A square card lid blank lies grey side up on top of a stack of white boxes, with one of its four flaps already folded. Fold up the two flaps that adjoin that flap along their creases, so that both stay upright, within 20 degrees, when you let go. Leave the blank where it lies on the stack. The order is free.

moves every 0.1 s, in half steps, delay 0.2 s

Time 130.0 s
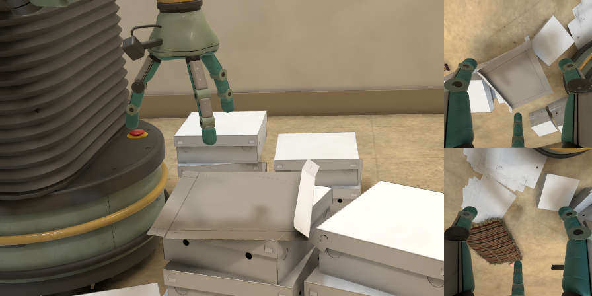C519 R385563471500600500599500483142t500418647i571541647m429541647e330493514 L485567475500600500401500517142t500582647i571459647m429459647e425517510

R498498501 L498496501
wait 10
L500498500t500499500i499501500m501501500
L502502499500498497500t500491500i492505500m508505500
L503506495502494496500t500488500i490506500m510506500
L505514488502490493500t500489500i490505500m510505500
L507520484502488493500t500492500i490505500m510505500
L509526479502486493500t500494500i490505500m510505500
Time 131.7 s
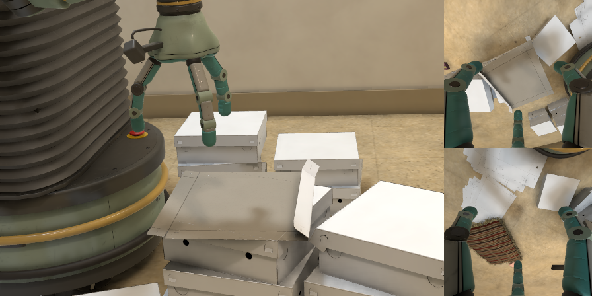C519 R385563471500600500599500483142t500418647i571541647m429541647e330493514 L486568474502600501401502514124t500570647i561465647m439465647e426518510

L510528478504486492500t500495500i491506500m509506500
L512530477504486492500t500495500i491506500m509506500
L512530477504488492500t500493500i490506500m510506500
L510532478504488492500t500492500i490506500m510506500
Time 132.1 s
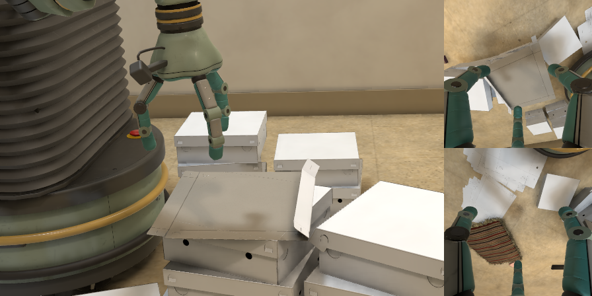C519 R385563471500600500599500483142t500418647i571541647m429541647e330493514 L488574469507600504400507505099t500562647i548472647m452472647e429520511

L510532478504488492500t500491500i490506500m510506500
L509534479502486493500t500492500i490506500m510506500
L509534479501486492500t500492500i491505500m509505500
L507534481501486492500t500492500i495503500m505503500
